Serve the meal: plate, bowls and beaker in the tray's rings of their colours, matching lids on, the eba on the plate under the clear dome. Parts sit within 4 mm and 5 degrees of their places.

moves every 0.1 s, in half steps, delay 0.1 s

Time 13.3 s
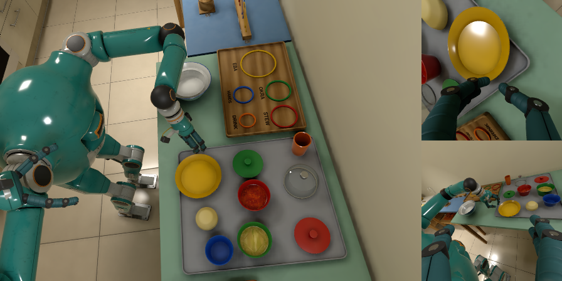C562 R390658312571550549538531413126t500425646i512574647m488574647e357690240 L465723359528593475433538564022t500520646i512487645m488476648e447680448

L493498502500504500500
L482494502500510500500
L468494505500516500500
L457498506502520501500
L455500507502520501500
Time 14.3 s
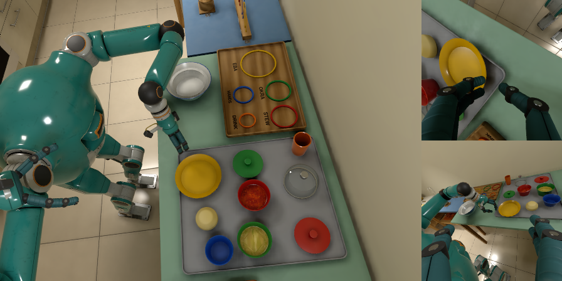C562 R390658312571550549538531413126t500425646i512574647m488574647e357690240 L451723361521593469449537577022t500520646i512481646m488480647e446681452

hold
hold
L505508491
L513518483
L518528475
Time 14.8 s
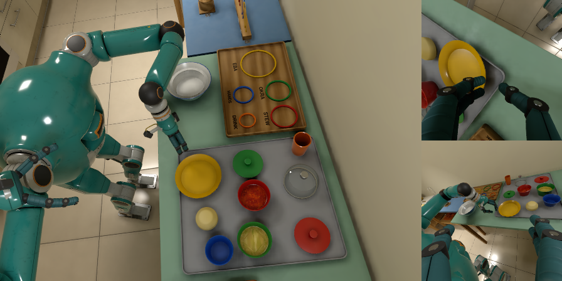C562 R390658312571550549538531413126t500425646i512574647m488574647e357690240 L452725359521593469449537578022t500520646i512481646m488480647e447682451

L521534467
L521534467
L519530473
L514524480
L509516486t500495500i500504500m500505500
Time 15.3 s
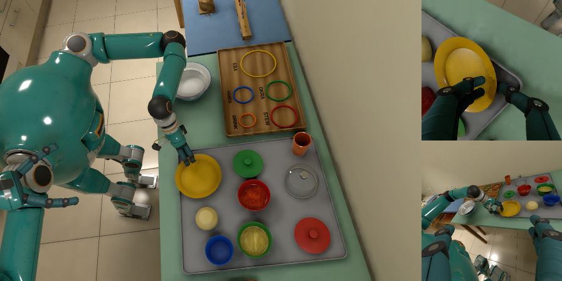C562 R390658312571550549538531413126t500425646i512574647m488574647e357690240 L457733352520593469449537578022t500520645i512481646m488480647e447686444

L505510493t500495500i500505500
L500510500t500496500m500505500
L499510504t500503501i500505500m500506500
L496510505t500505501i500505500m500506500
L496510505i500505500m500506500
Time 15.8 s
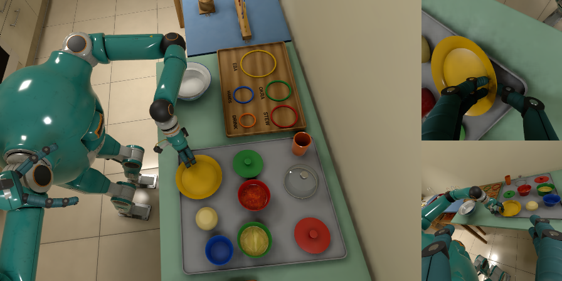C562 R390658312571550549538531413126t500425646i512574647m488574647e357690240 L457734352521593469449537578008t500512644i512488647m488487647e447687444

L495510507t500503502i500501500m500501500
Lt500492498i500508497m500509496
Lt500482492i500517492m500518491
Lt500476486i500523488m500525487
Lt500477486m500523488
